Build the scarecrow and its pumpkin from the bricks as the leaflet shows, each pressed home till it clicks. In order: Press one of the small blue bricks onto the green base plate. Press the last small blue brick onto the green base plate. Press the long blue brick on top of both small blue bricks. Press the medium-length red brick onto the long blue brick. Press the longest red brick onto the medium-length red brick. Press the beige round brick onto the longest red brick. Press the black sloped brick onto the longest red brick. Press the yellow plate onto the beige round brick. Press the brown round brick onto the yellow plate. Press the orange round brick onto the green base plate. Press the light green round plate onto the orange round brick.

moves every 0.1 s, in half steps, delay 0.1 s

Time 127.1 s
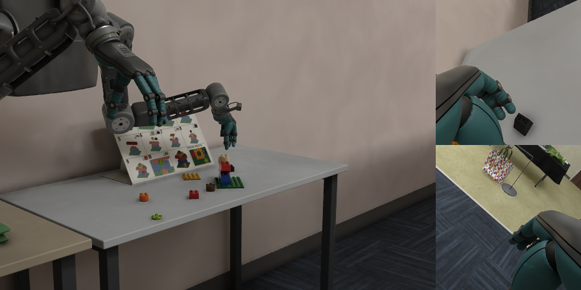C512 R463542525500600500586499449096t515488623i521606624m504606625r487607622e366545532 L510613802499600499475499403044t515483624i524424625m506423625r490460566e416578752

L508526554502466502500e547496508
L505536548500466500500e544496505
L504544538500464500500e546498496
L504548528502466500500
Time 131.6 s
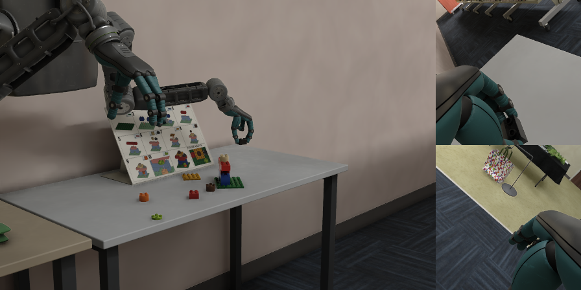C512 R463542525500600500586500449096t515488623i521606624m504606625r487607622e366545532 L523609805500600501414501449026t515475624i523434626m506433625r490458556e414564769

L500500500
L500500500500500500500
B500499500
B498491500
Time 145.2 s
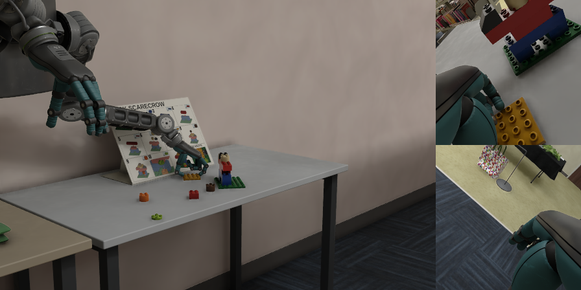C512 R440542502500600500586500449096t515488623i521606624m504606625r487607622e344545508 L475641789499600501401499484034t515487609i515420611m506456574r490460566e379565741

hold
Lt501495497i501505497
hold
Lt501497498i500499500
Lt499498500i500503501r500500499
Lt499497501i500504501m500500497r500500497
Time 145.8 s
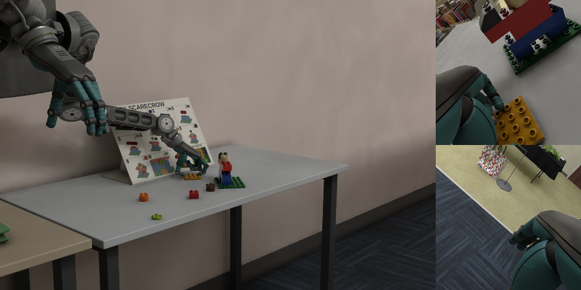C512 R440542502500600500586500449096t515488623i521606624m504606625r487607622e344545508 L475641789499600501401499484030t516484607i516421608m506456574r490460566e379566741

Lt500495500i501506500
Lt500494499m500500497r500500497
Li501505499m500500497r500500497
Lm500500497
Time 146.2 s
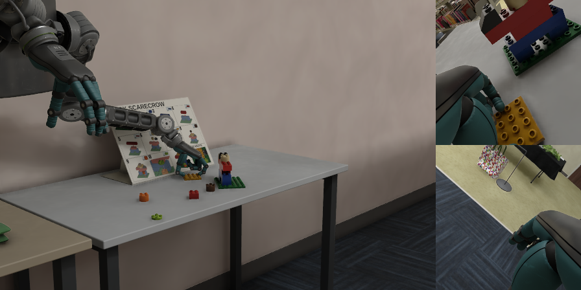C512 R440542502500600500586499449096t515488623i521606624m504606625r487607622e344545508 L475641789500600501401500484030t516484608i516423609m506456571r490460563e379566741

Lm500500497r500500497
Lm500500497r500499497
L498496498
L498482498m500500497r500499497
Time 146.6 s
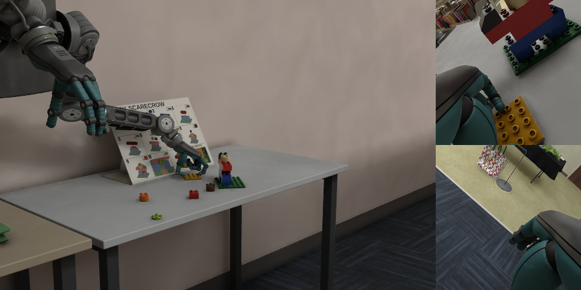C512 R440542502500600500586499449096t515488623i521606624m504606625r487607622e344545508 L475641789500600501401500484030t516484608i516423609m506456568r490460560e379566741

L500462500
L504442499m500500497r500499498
L509428494500502500500
L516416488
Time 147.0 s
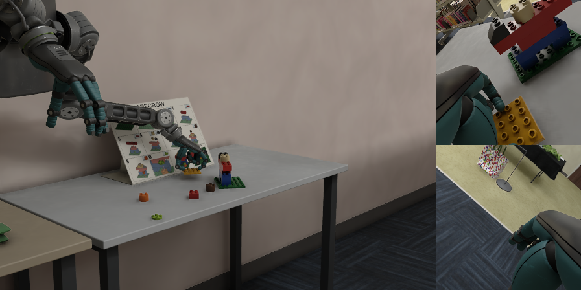C512 R440542502500600500586500449096t515488623i521606624m504606625r487607622e344545508 L475633789499600501401500484030t516484608i516423610m506456565r490459557e377563742

L530414479m500499499r500498499
L544422470498502500500
L559440460
L572460453500502500500
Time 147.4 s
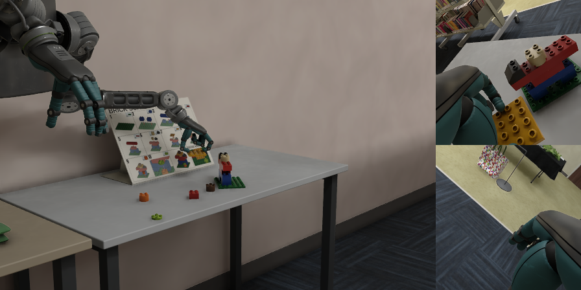C512 R440542502500600500586500449096t515488623i521606624m504606625r487607622e344545508 L481616784499600501401500485030t516484608i516423610m506455563r490457556e376559746

L577476448
L575488449500502500500
L566496457
L554504465
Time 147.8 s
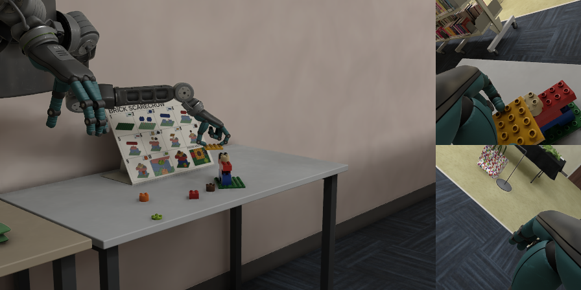C512 R440542502500600500586499449096t515488623i521606624m504606625r487607622e344545508 L497610773499600501401499486030t516484608i516423610m506455563r490456555e387560749

L536512476
L518520488
L505518495500502498500
hold
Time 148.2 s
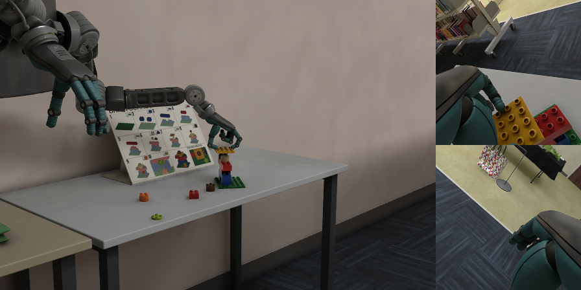C512 R440542502500600500586499449096t515488623i521606624m504606625r487607622e344545508 L506612768499600500401499486030t516484608i516423610m506455563r490456555e394561748

L500502500500500500500
hold
hold
hold
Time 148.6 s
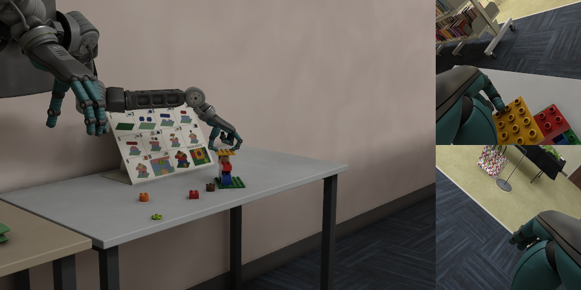C512 R440542502500600500586499449096t515488623i521606624m504606625r487607622e344545508 L506613768500600500401500487030t516484608i516423610m506455563r490456555e394562748

L500504502500502498500
L500506502500506498500
L498506502
hold
L500502500
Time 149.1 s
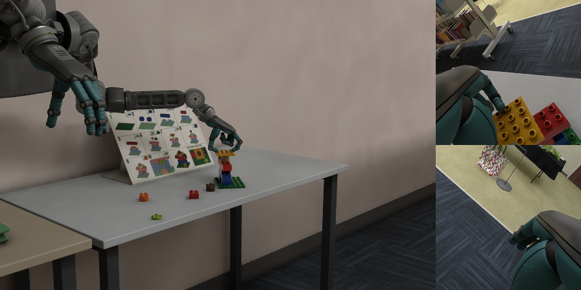C512 R440542502500600500586500449096t515488623i521606624m504606625r487607622e344545508 L506614768501600500401501489030t516484608i516423610m506455563r490456555e394562748

L500504498
hold
L500504500
hold
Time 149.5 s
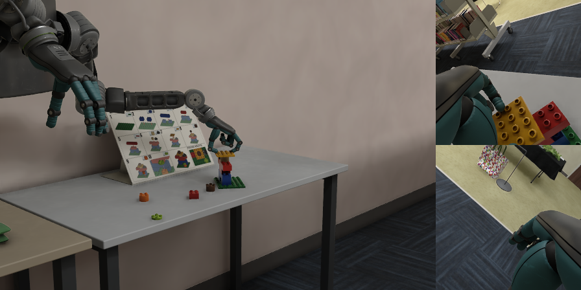C512 R440542502500600500586500449096t515488623i521606624m504606625r487607622e344545508 L506615768501600500401501489030t516484608i516423610m506455563r490456555e394562748

hold
hold
L500506498t501490498i501510497m500500501r500501501
L498510498t502484497i502515495
L498514498i502516495
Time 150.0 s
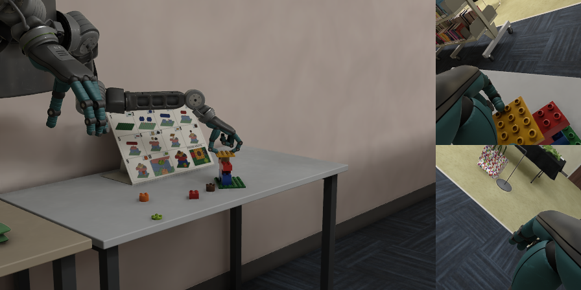C512 R440542502500600500586499449096t515488623i521606624m504606625r487607622e344545508 L506615768501600500401501489030t516484608i516423609m506455563r490457556e394562748

L495518497
L493518497t501483496m500500499
L493520495
hold
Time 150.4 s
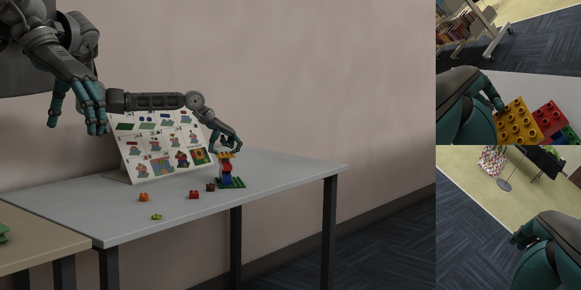C512 R440542502501600500586499449096t515488623i521606624m504606625r487607622e344545508 L506616768501600500401501490030t516484608i516423609m506455563r490457556e394562747

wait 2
L496508499t501492499i501508498
L496498499t501500500i500501500
L498494500t499502503i499498504
Lt499502503
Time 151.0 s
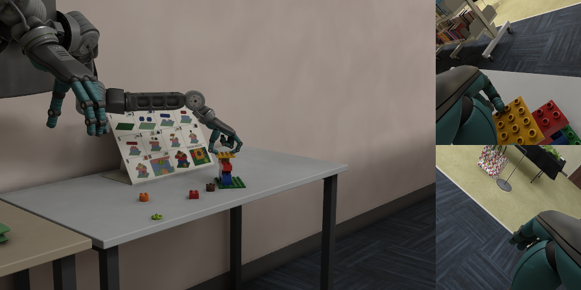C512 R440542502500600500586499449096t515488623i521606624m504606625r487607622e344545508 L506616768501600500401501489030t516484608i516423609m506455563r490457556e394562748

Li500498503
hold
L500500500
hold
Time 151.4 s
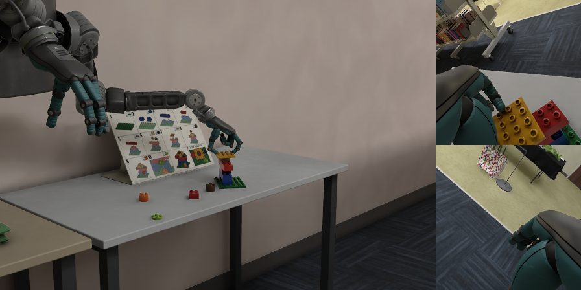C512 R440542502500600500586499449096t515488623i521606624m504606625r487607622e344545508 L506615768501600500401501489033t515486611i515421613m506455563r490457556e394562748

L500498498i500499501
L499488496500502500500
L496478493500508500500
L490480484500520500500t500501500i500500499m500501504r500501504
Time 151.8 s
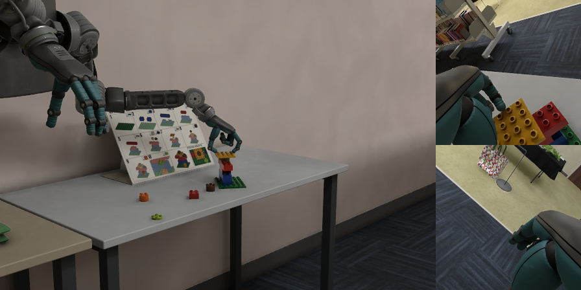C512 R440542502500600500586499449096t515488623i521606624m504606625r487607622e344545508 L506613767501600500400501491034t515486611i515420614m506455563r490457556e394562748

L485490477500530500500i500499499m500501506r500501505
L483496471500534500500t500502500r500501505
L483500469500534500500m500500506r500501505
L485504469500534500500m500500506r500501505
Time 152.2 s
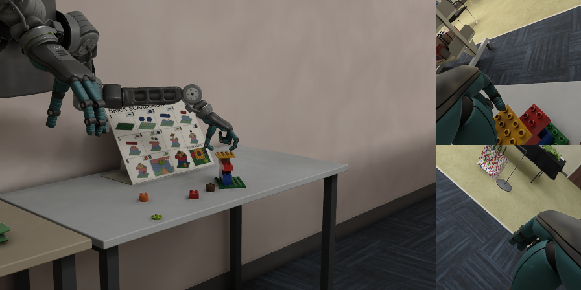C512 R440542502500600500586500449096t515488623i521606624m504606625r487607622e344545508 L503611762501600500401501513035t515487611i515419613m506456568r490459561e391559750

L483506469500536502500
L483504469500536502500m500500503e498486511
L483504471498534500500
L483506471498534500500
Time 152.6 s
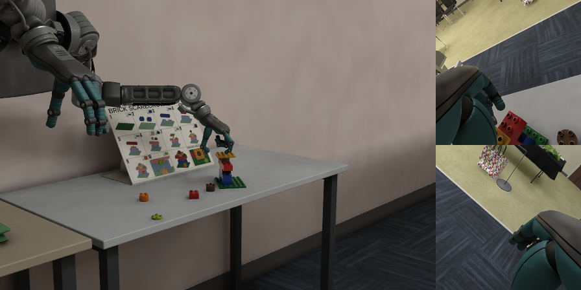C512 R440542502500600500586500449096t515488623i521606624m504606625r487607622e344545508 L499612755500600501408500539035t516488611i515419613m506456574r490459566e390557752

L483508471500534500500
L483510471500536500500
L486512472500532500500
L492508483500520500500
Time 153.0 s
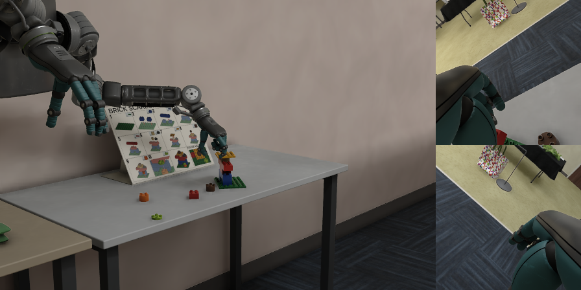C512 R440542502500600500586500449096t515488623i521606624m504606625r487607622e344545508 L495614749500600501421500562035t516488611i515419613m506456574r490459566e390556752

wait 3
L500500500
Li500499500
Lt500502503i500496504m500500504
Lt501509510i502489510m499498521
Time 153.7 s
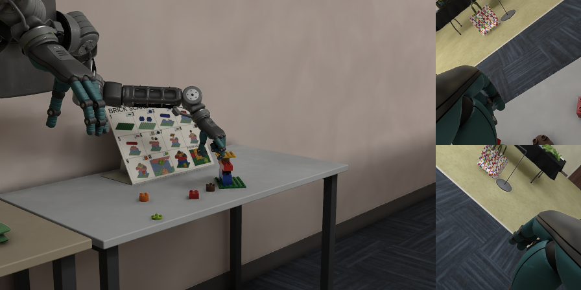C512 R440542502500600500586499449096t515488623i521606624m504606625r487607622e344545508 L495614748500600501425500566035t516488611i515419613m506456574r490459566e391556752

Lt500516512i505481511m499478542
Lt500520509i507484508m500445545
Lt501515503i506488502m501446529
Lt501509500i504496500m501458510
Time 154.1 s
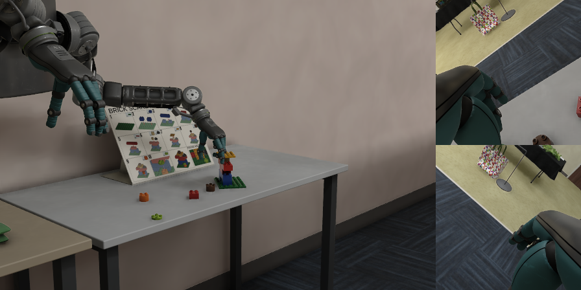C512 R440542502500600500586499449096t515488623i521606624m504606625r487607622e344545508 L495614748500600501425500566071t516503623i520399625m505437616r490459566e391556752

Lt499504499i502498499m501481500
hold
L500502500t499494501i500504501m500506499
L500516498500504500500t499488501i500515501m500512500
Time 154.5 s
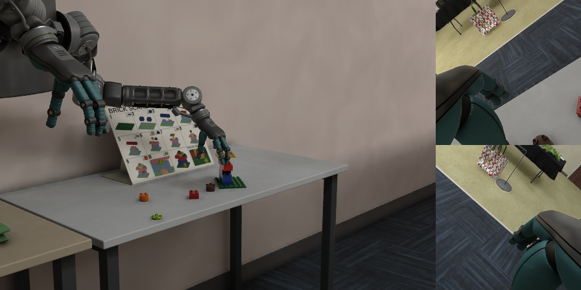C512 R440542502500600500586499449096t515488623i521606624m504606625r487607622e344545508 L495614748500600501425500566096t516512623i524395624m506394625r490459566e391556752

L497534495500508502500t500487501i500516501m500512500
L496546493500510502500t500487500m500512500
L496550493500512500500t500488500i500510500m500512500
L497542495500512500500t500487500i500512500m500512500
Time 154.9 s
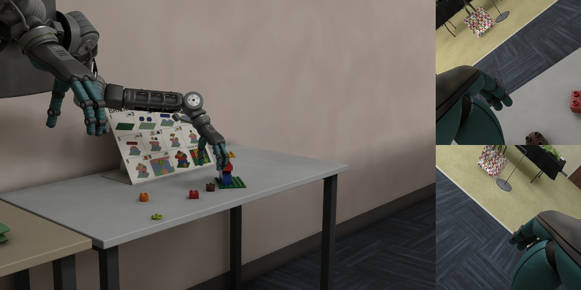C512 R440542502500600500586500449096t515488623i521606624m504606625r487607622e344545508 L494621747499600501428499570074t515498624i524411625m506408625r490459566e393558751

L499532496500508500500t500488500i500511500m500512500
L500516498500504500500i500502500m500503500
Lt500498500i500503500m500504500
Lt500499500
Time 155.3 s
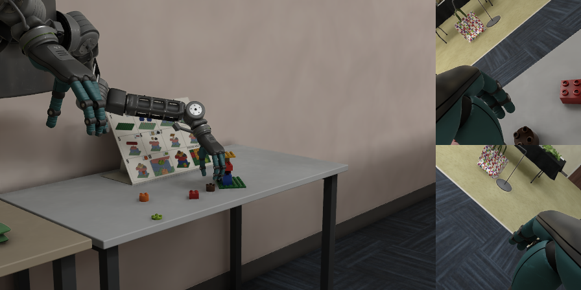C512 R440542502500600500586499449096t515488623i521606624m504606625r487607622e344545508 L494628746499600501433499574048t515484624i524422626m506421625r490459566e395560750

Lt501490499i500508499m500508499r500500498
Lt499500500i500501500m500501500r500501500
Lt500501500r500500501
Lt499504500
